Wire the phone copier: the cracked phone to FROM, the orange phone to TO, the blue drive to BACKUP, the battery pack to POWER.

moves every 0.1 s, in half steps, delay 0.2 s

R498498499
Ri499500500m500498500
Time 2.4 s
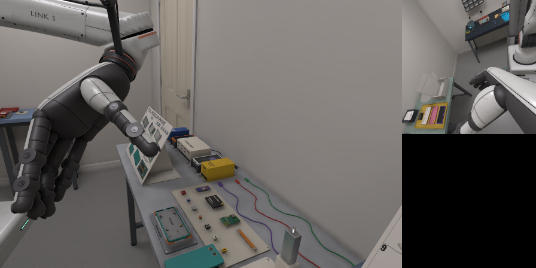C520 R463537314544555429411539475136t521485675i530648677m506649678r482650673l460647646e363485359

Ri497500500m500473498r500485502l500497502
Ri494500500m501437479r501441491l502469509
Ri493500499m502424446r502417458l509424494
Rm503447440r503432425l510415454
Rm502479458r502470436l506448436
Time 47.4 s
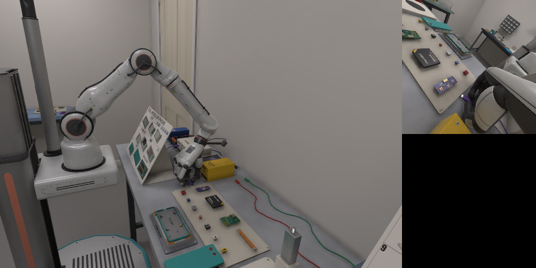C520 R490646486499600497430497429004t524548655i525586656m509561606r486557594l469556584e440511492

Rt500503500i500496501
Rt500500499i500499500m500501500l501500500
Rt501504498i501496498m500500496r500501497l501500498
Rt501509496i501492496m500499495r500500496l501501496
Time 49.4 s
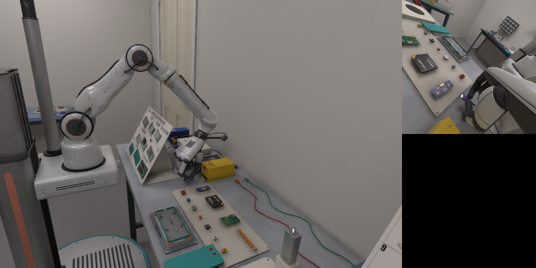C520 R489639486498600498430497429000t525553655i526580656m509564589r485561579l468560572e437508491

hold
R495492516501490498500
R491484534501480498500
R489476547501472498500
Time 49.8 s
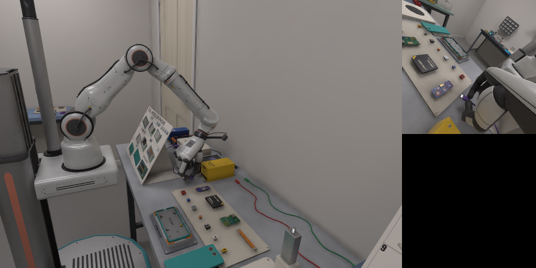C520 R490639486498600498430497429000t525553655i526580656m509564589r485561579l468560572e437508491

R488474554501468498500
R487478556501466498500
R489484550501466498500
R490490545503466500500
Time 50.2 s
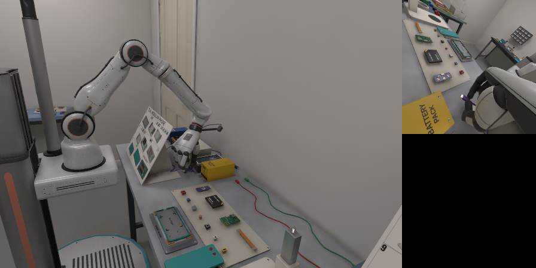C520 R487634497500600499448499415000t525553655i526580656m509564589r485561579l468560572e431504495

R492494542503466500500
R492496539500466500500
R493496538500466500500
R495496532500466500500
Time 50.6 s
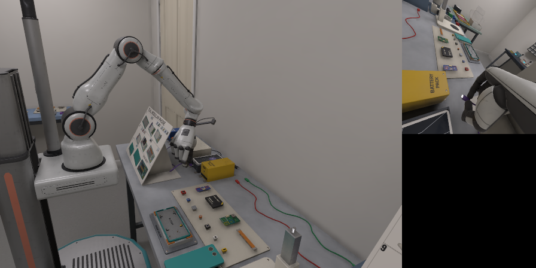C520 R486633507500600500472500404000t525553655i526580656m509564589r485561579l468560572e424501499

R496498522501466498500
R497498513501464498500
R498498509498466499500
R499498507498466499500
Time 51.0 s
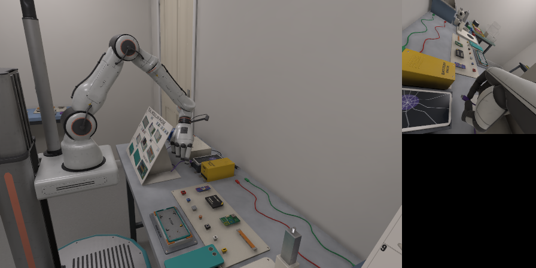C520 R485632514500600500499500400000t525553655i526580656m509564589r485561579l468560572e420499502

R499498507500464497500
R498498506500466497500
R496500505500468497500
R500502503500474497500
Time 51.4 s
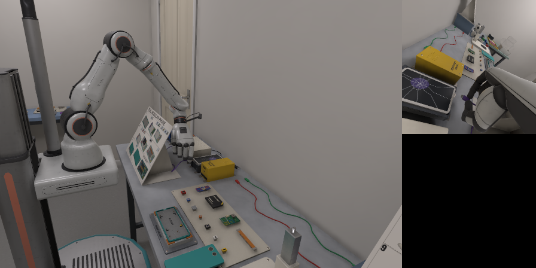C520 R485632516502600499526499403000t525553655i526580656m509564589r485561579l468560572e415496501

R500506503498480499500
R503518502498488499500
R506528502
R504520501
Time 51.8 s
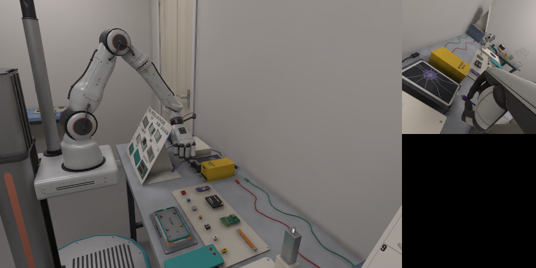C520 R485634517503600498543497410000t525553655i526580656m509564589r485561579l468560572e412494500

hold
R498498499
hold
hold
R501500498503506500500
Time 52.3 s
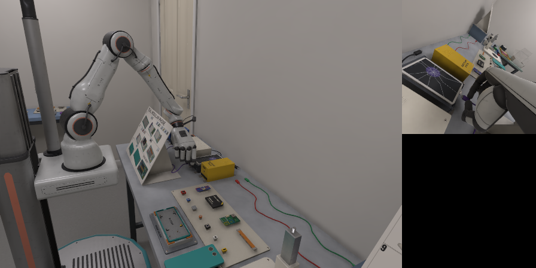C520 R486637517503600498543497410000t525553655i526580656m509564589r485561579l468560572e414496502

R504500501504510501500
R504500501
R504498501
R504498501
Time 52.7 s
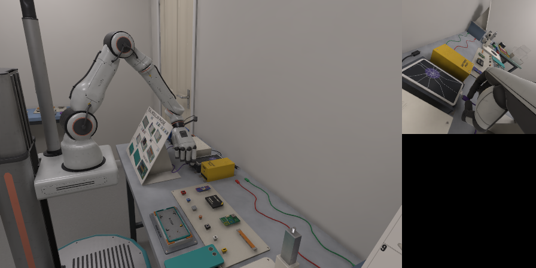C520 R487637518503600500540499408000t525553655i526580656m509564589r485561579l468560572e415496502

R507498501
R507498501
R504498501
hold
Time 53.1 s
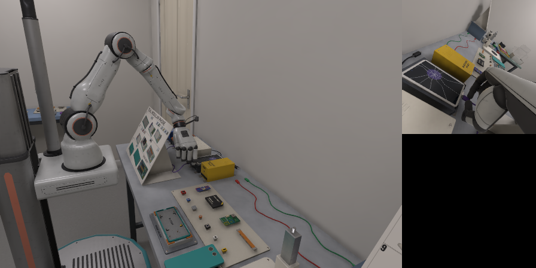C520 R488637518503600500540499408000t525553655i526580656m509564589r485561579l468560572e416497503

R503498500
hold
hold
Rt503513493i502487493
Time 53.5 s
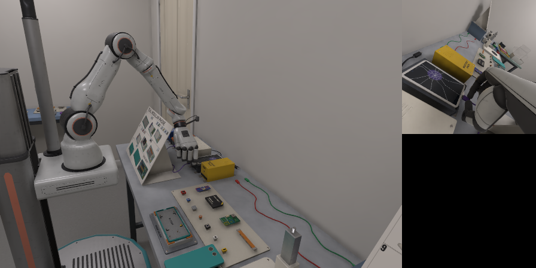C520 R489637518503600500539499408000t524553654i526581656m509564589r485561579l468560572e416497503

Rt504521488i504481488l501500501
Rt504522488i504480488
Rt505523487i505478487l501500500
R502498501500502500500
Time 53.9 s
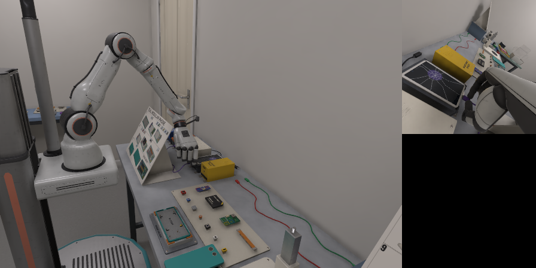C520 R489637518503600500540499408000t524553654i526580656m509564589r485561579l469560572e416497503

R503498502500506500500
R505498504500506500500
R506500505498506499500
R506500505498506499500
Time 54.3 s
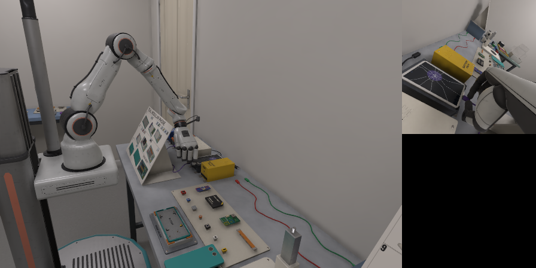C520 R489637519503600500537499407000t524553655i526580657m509564589r485561579l469560572e416498503

R508498506500506500500
R509496507500504500500
R511498506500504500500
R511498506
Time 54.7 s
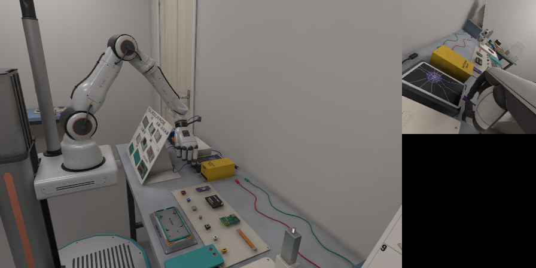C520 R489638519503600498533498405000t524553655i526580657m509564589r485561579l469560572e418499505

R512498504498500499500
R513498505
R513498505
hold
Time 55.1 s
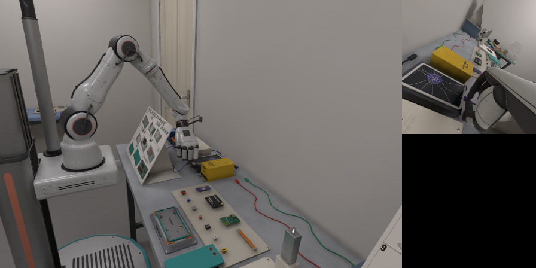C520 R490638519503600497531496405000t523553654i526581657m509564589r485561579l469560572e419500506

hold
R509500507497498498500
R509500507491498495500
R510500510491500495500
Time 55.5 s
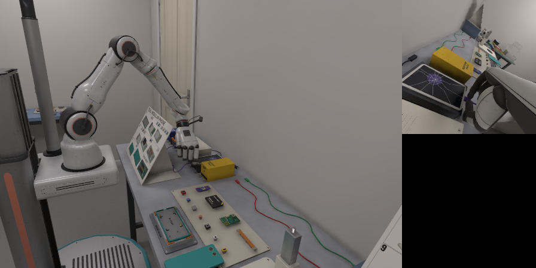C520 R491637519504600497531496405000t522553654i526581657m509564589r485561579l469560572e419500506

R510500510495500496500t505522488
R512498507502498501500
R513498505508498503500
R513500503513498505500
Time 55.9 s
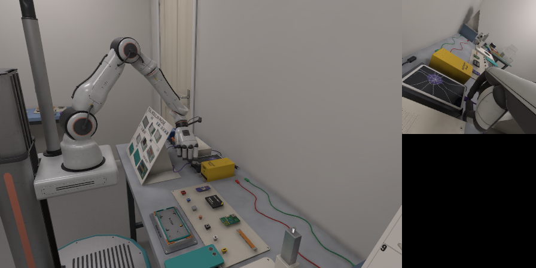C520 R491637519506599492530490405000t522554654i525581658m509564589r485561579l469560572e419502508

R513500500515498507500
R513500503511498506500
R511500506
R509500507496498499500
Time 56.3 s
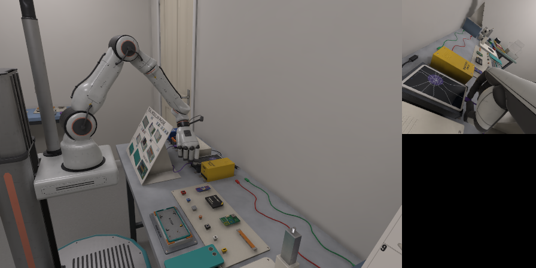C520 R491637520502600501531500405000t520554654i526581657m509564589r485561579l469560572e419500505

R509500507492498497500
R509500507495498496500
hold
Rt509522487
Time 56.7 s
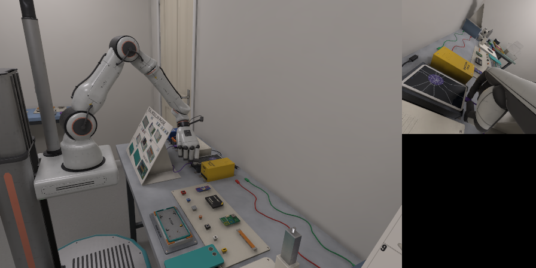C520 R491637520503600498531497405000t520554654i526581657m509564589r485561579l469560572e419500505

hold
Rt507517491i504482490
R508500503t502506497i501494497
R506500502t500499500i499501500l500500501
Rt500498500i497502500l500500501
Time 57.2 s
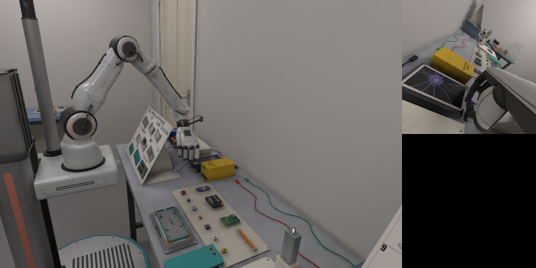C520 R491637520504600498531496405000t520554654i529580657m509564589r485561579l469560572e419500506

R498498499t501497500i499502500l501500500
R480482490500494503500t500497500i499502500l501500500
R465466480503490502500t501494500i499505499m500499502r500499502l501499501
R457468477506490502500t502495500m500499508r500500505l500499502
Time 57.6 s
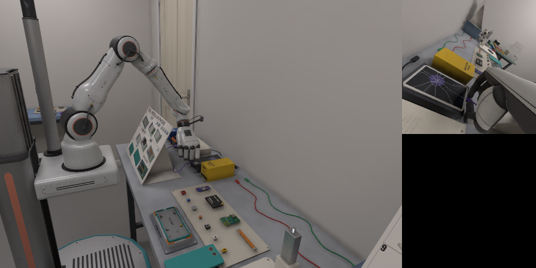C520 R491637520504600498532497405001t520551654i526583658m509564589r485561580l469560573e419500506

R460478476506492502500t504496500m500497510r500499506l501498504
R475490486m499498510r501495507l501497508
R491496493499498502500m499500508r501496506l501499505
Rt501500501m500500503r500499506l500500504
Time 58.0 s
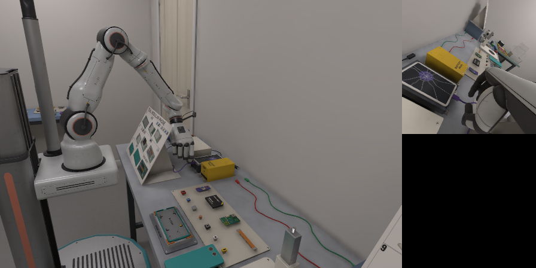C520 R483631515503600502538501408007t523546654i525588657m509561598r485560585l469558576e410493498

Ri500499500m500501503r500501505l501500502
R501496498502500501500r500500503l500500502
R511484493506496505500r500500502l501500502
R523470487513490510500l500499502
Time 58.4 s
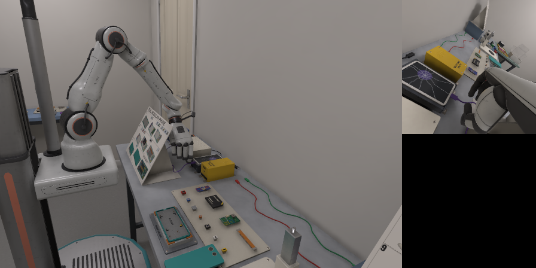C520 R483631515502600501539500408008t524545655i525588657m509561603r486557592l469557582e409492498

R532458482519484515500
R537454478522480514500m500500501l501499501
R543456475521476512500l501500501
R548464474521474509500
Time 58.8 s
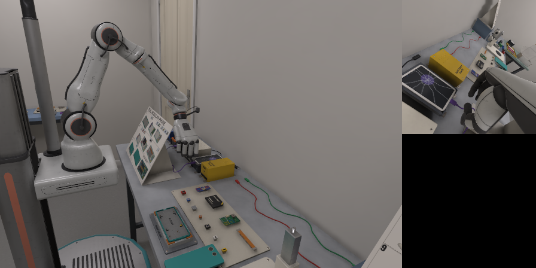C520 R488624513493599512547514413008t524546655i525588657m509562605r486557594l469556584e407490491

R551476474521472506500
R555486472518470504500
R555492472516470500500
R555498472514468495500
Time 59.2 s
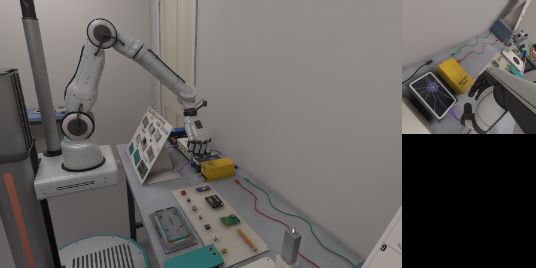C520 R498618509482595525562531427008t524546655i525588657m509561605r486557594l470556585e406488483

R552500472512468491500
R553500475512468491500
R548500477509468489500
R548500477507468485500
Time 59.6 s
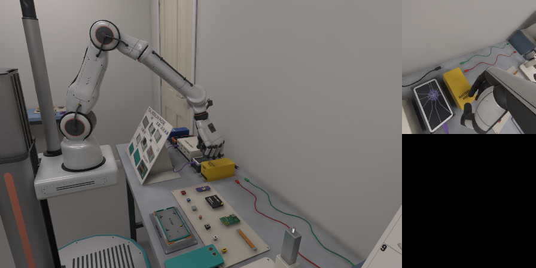C520 R510617504477593530578535448008t524546655i525588657m509561605r486557594l470556585e411489480

R547500479505470484500
R546498480504470482500
R545500482501470483500
R545500482499472482500
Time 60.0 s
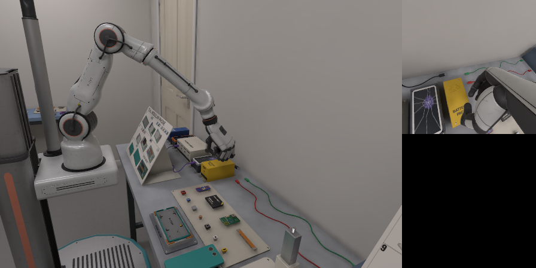C520 R522617499479593529591529471008t524546655i525588657m509561605r486557594l470556585e417492476

R545504482496472479500
R542506482493472479500
R541514484492472481500
R540522485491472483500
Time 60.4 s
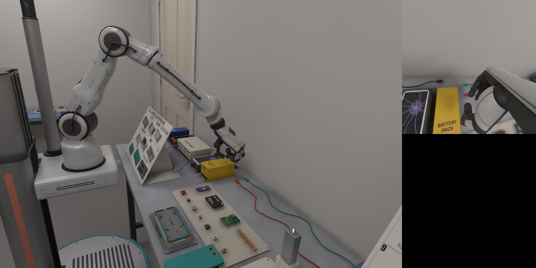C520 R532617495485596524598517490008t524546655i525588657m509561605r486557594l470556585e422494474

R534534489490472484500
R529540492488472483500
R525544494487472485500
R522542494484474488500
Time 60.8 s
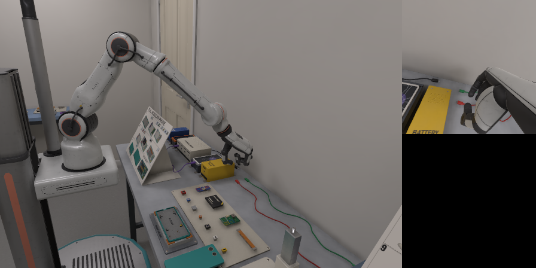C520 R542623490495599513599504513008t524546655i525588657m509561605r486557594l470556585e429499472

R515536497487480490500
R510526500491486493500
R504514501495492496500
hold
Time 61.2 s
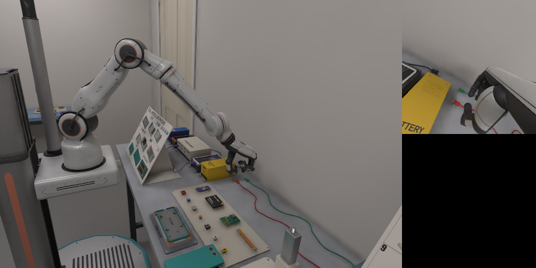C520 R548632488502600502595498530008t524546655i525588657m509561605r486557594l470556585e435504472

hold
hold
hold
hold
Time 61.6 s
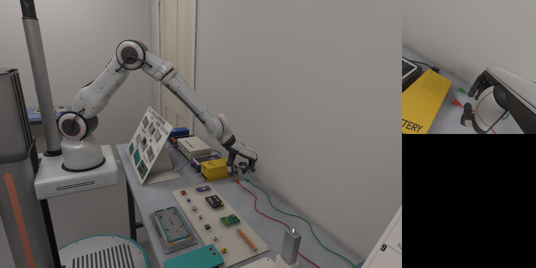C520 R548633488503600501595497532008t524546655i525588657m509561605r486557594l470556585e437505472

R498498503
hold
R497498500
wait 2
R496516502501500498500
R495532506502498497500
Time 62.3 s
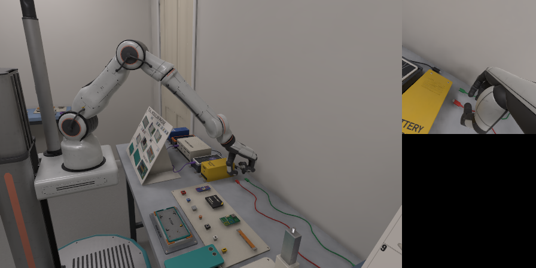C520 R548633488502600501595497532008t524546655i525588657m509561605r486557594l470556585e437505472

R492540507
R496532505
R496530502
R497526500
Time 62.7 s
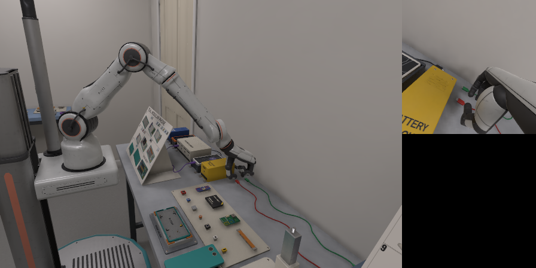C520 R548639490504600502594496533008t524546655i525588657m509561605r486557594l470556585e439507472

R497522500
R497520500
R499510502
hold
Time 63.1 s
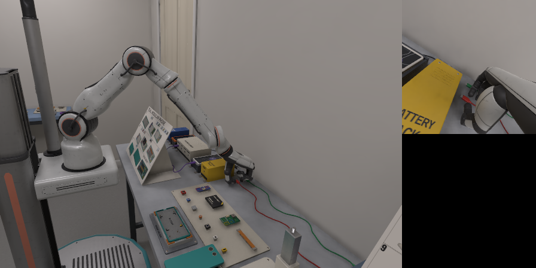C520 R547645490504600502594496533008t524546655i525588657m509561605r486557594l470556585e442510472

hold
Rt500504500i500495500
hold
hold
R497504500t500503500i500496500
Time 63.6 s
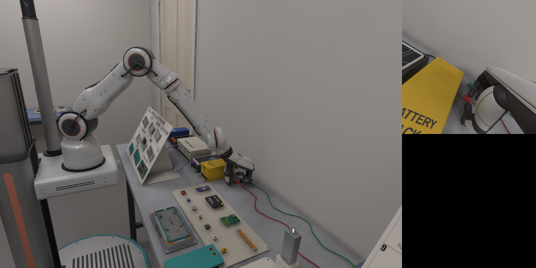C520 R547646490504600502594496533006t524546654i525587656m509561605r486557594l470556585e443510472

Ri500496501
Rt500502501i500496501
Rt501500500i500499500
R496504499502500501500t501504497i501496497m500501497r500500497l500500497
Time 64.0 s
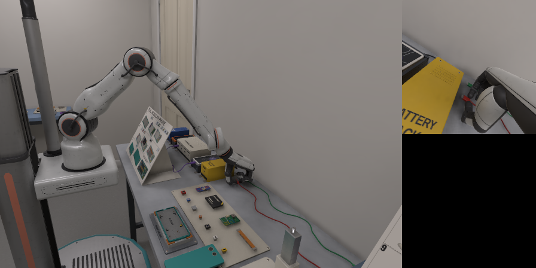C520 R547646490504600502594495533000t524551654i526582656m509561605r486557594l470556585e443510472

Rt502509495i502492495m500499495r500500496l501500496
Rt502510495i502491495m500500495r500500496
Rt501510496i501490496m500500495r500500496l501501496
Ri501490496m500500495r500500496
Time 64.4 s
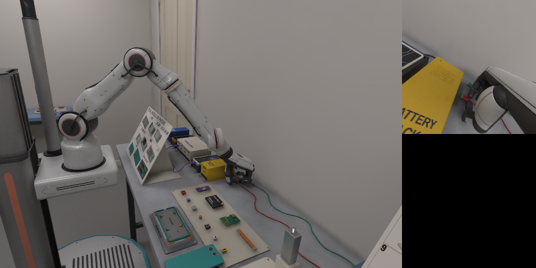C520 R547646490504600503594496533000t524552653i526580655m509561601r486557591l470556582e443511472

Rm500500496r500500496l501501497
Rt502510496m500500496r500501496l500501497
R498498499m500500496r500501496l500501497
R498492499m500500496r499501496l500501497
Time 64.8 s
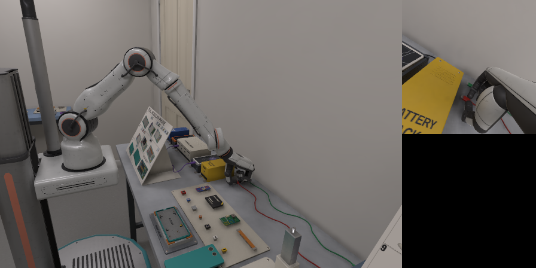C520 R547646490504600503594496533000t524552653i526580656m509561596r486557586l470557578e443511472

R498486499m500501497r499501496l500501497
R497482500
R497480500m500502498r500502498l500501498
R497480500
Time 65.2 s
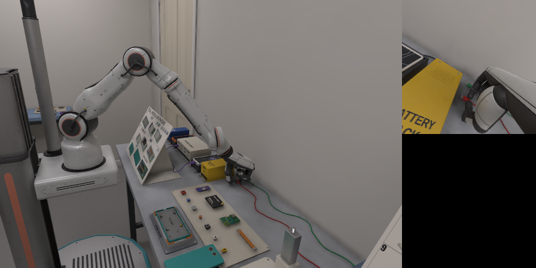C520 R547645490504600503594496533000t524552654i526580656m509562591r486558581l469559573e442510472

R498478499
R498476499r499502499
R498478499
hold
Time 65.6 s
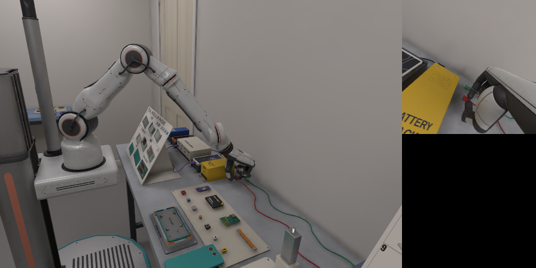C520 R547640490504600503594496533000t524552654i526580656m509564589r486560580l469559572e440508472

hold
hold
hold
R502464491506500502500
R504430482513502505500
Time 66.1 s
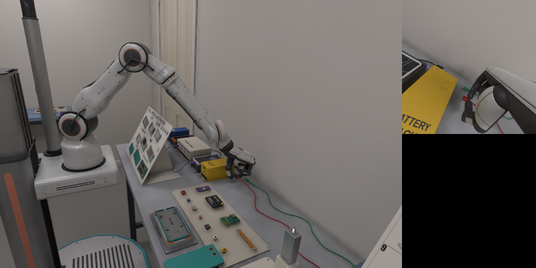C520 R547639490504600503594496533000t524552654i526580656m509564589r485561579l469559572e439507472

R507404472517504508500
R506398469520504510500
R506394469520504510500
R505392468520504510500
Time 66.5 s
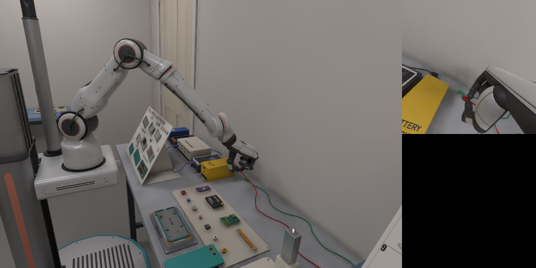C520 R548626487500599511595496531000t524552654i526580656m509564589r485561579l469559572e435503469

R503390470520504510500
R503390470518504509500
R502392471518504506500
R501392473518502506500
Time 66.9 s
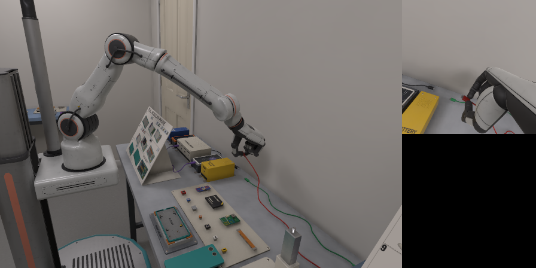C520 R549603481494597525596498528000t524552654i526580656m509564589r485561579l469559572e430500464

R498392473518502506500
R497392472516504505500
R497394472516504505500
R497392475516502505500
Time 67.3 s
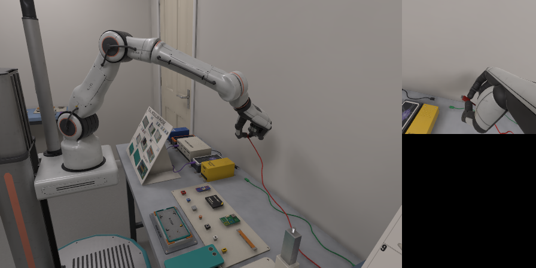C520 R550580476491592538597499525000t524552654i526580656m509564589r485561579l469559572e427498461

R497396475516502505500
R496396476518504504500
R494398478515504504500
R492404484513502503500
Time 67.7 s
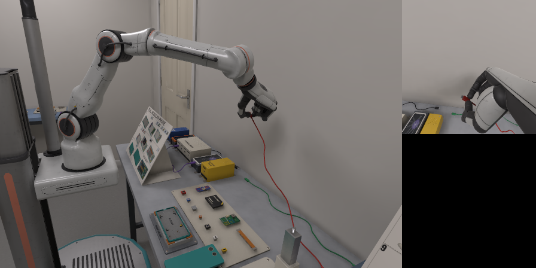C520 R549556471489587549597500523000t524552654i526580656m509564589r485561579l469559572e426498457

R491422493509500502500
R491436498506500502500
R490442503506500502500
R488442503507502501500
